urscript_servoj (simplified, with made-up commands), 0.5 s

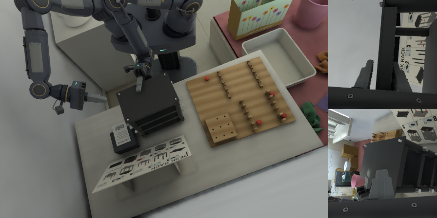R joints 10 37 -1 78 43 78 126, 542 -136 359, 0 88 -48, 47 -42 -77, 0. L joints -68 80 -28 121 -122 90 -85, 477 -7 286, 97 2 23, 22 10 -97, 32. Torso joints 581. Base. Camera 853 252 1092, -34 -17 -93, -5 98 -17
right: servoj([0.1686, 0.6530, -0.0230, 1.3653, 0.7436, 1.3550, 2.2071])
right: rq_move(255)
left: servoj([-1.1800, 1.3888, -0.4844, 2.1134, -2.1371, 1.5630, -1.4917])
left: rq_move(182)
set_torso([0.581])
set_base([0.000, 0.000, 0.0000])

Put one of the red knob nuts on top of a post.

right: rq_move(254)
left: servoj([-1.2019, 1.3985, -0.3856, 1.9636, -1.8350, 1.5764, -1.6623])
